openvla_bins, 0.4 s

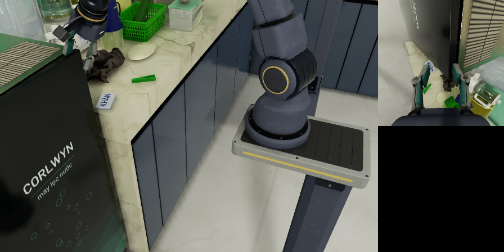R -281 -176 837, -44 56 70, -81 -59 -4, 51. Camera 1440, -1 -78 -63

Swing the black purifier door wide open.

147 135 120 129 140 138 132
